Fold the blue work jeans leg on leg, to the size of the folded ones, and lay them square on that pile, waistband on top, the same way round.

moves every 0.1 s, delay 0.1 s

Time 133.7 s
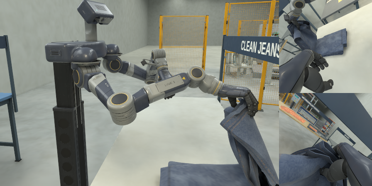C514 R599568451547587484583450473010t515535624i523559627m506559627r487555621l473551609e481560440 L534575547500600500465500594037t515479624i521427626m504427626r488427622l472425609e521566637

R481507504499497497500
R481507504499497498500
R481506503499498498500
R481506503499498498500
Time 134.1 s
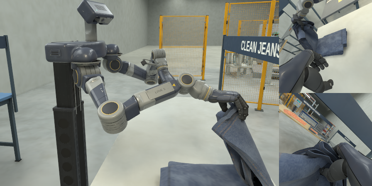C514 R591572452550585484582447477010t515535624i523559627m506559627r487555621l473551609e473567438 L534575547500600500465500594037t515479624i521427626m504427626r488427622l472425609e521566637

R481507504499497498500e483510496
R481507504499497498500e481510496
R482506503499498498500e483511498
R489502502
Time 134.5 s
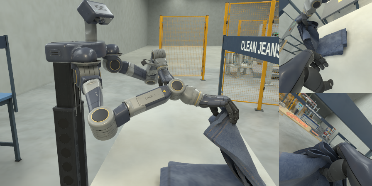C514 R584576453553583485581444481010t515535624i523559627m506559627r487555621l473551609e465572437 L534575547500600500465500594037t515479624i521427626m504427626r488427622l472425609e521566637

R496499502500499499500
hold
R498498501500500500500
hold
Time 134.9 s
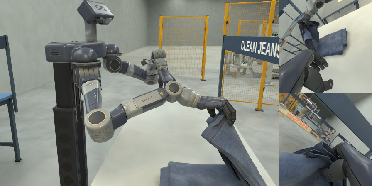C514 R583577454554583486581444482010t515535624i523559627m506559627r487555621l473551609e464573437 L534576547500600500465500594037t515479624i521427626m504427626r488427622l472425609e521566637

hold
hold
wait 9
Re503510507
Re505522515
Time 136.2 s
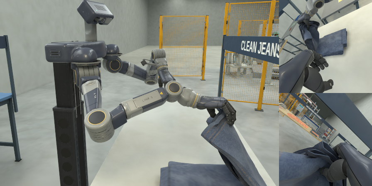C514 R583577453554583485581444482010t515535624i523559627m506559627r487555621l473551609e464575438 L534575547500600500465500594037t515479624i521427626m504427626r488427622l472425609e521566637

Re507527520
R499497502e508526522
Re508524523
Re508522524
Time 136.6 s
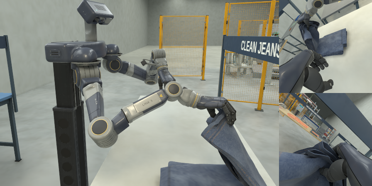C514 R583577454554583486581445482010t515535624i523559627m506559627r487555621l473551609e467586447 L534575547500600500465500594037t515479624i521427626m504427626r488427622l472425609e521566637

Re509521524
Re509518524
Re509516525
Re509514525
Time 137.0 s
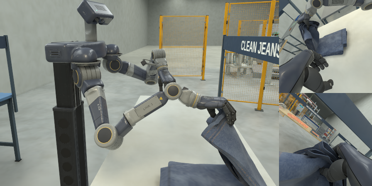C514 R583577454554583486581445482010t515535624i523559627m506559627r487555621l473551609e471594458 L534575547500600500465500594037t515479624i521427626m504427626r488427622l472425609e521566637

R496499501e507513523
R489504502499499498500e495514517
R482510503498497497500
R479514502498497497500
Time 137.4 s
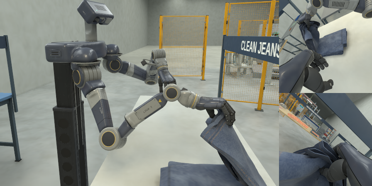C514 R581579454555582485581443483010t516535624i523559627m506559627r487555621l473551609e468601466 L534576547500600500465500594037t515479624i521427626m504427626r488427622l472425609e521566637

R479515503498497497500
R479514504498497497500
R479514504498497497500
R479515503498497497500
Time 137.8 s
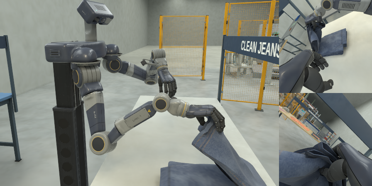C514 R572586455559579485579440489010t516535624i523559627m506559627r487554621l473551609e457608473 L534575547500600500465500594037t515479624i521427626m504427626r488427622l472425609e521566637

R479515503498497497500
R479515503498496497500
R479515503498496498500
R479515503498497498500
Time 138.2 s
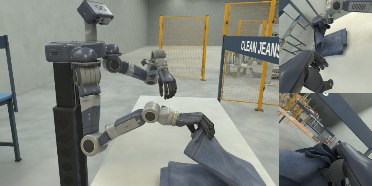C514 R563594456563577486577436495010t516535624i523559627m506559627r487554621l473551609e447613482 L534575547500600500465500594037t515479624i521427626m504427626r488427622l472425609e521566637

R479515503498497497500
R480516502498497497500
R481517502498497497500
R482518502498496497500
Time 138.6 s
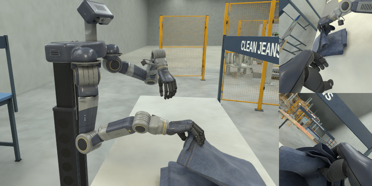C514 R555602457567573487574433501010t517535624i523560627m506559627r487554621l473551609e440615495 L534575547500600500465500594037t515479624i521427626m504427626r488427622l472425609e521566637

R482519502497496497500
R483520501497497497500
R483520501498497497500
R482519502497496497500
